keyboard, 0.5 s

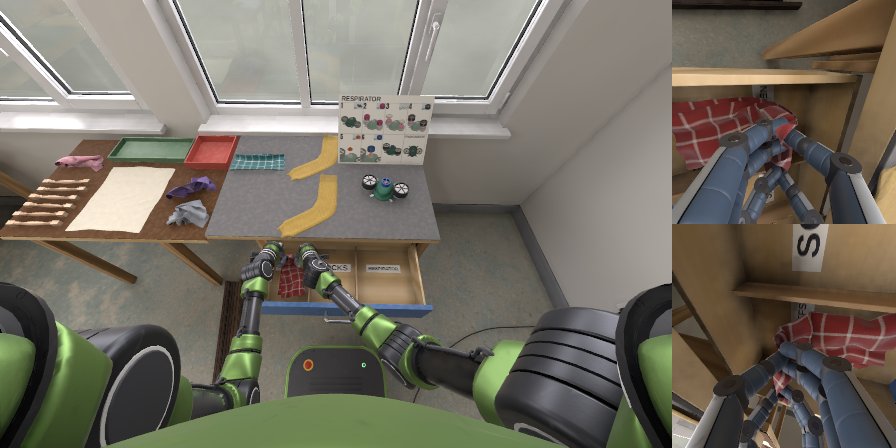R -148 902 412, -37 88 30, 4 34 -94, 0, tips 0 -5 146, 12 4 147, -12 4 148. L -221 898 416, 8 94 33, 8 -34 94, 0, tips 0 8 144, 12 -4 147, -12 -2 145. Base. Head 0 57. Camera 1601, 0 84 54, 100 0 0

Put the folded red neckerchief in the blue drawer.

R> d1 s15 k1 L> d1 s15 k1
